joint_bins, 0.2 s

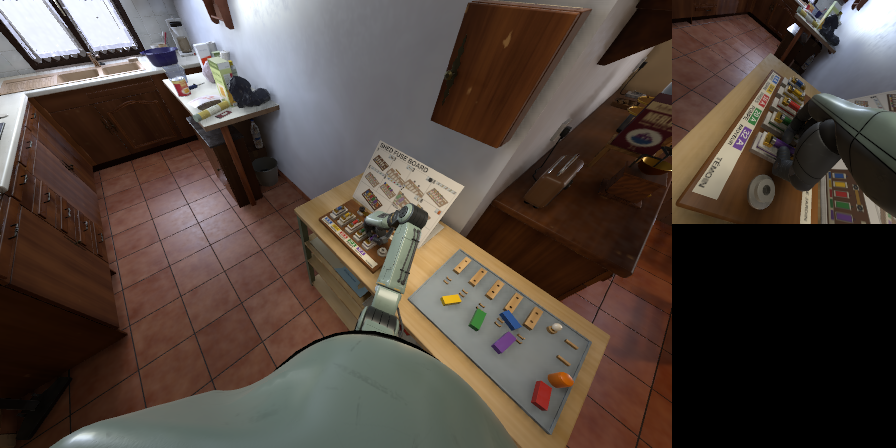R joints 6 26 87 31 -91 -51, 678 56 874, 0 0 -100, 61 79 0, 0, tips 23 41 128, 25 67 130, 8 54 76, -13 51 67. Torso joints 637. Base. Camera 102 24 1614, 62 21 -76, 32 -95 0

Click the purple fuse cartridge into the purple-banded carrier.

129 128 129 128 127 128 2 129 127 128 128 130 128 128 128 128 128 128 128 128 128 128 128
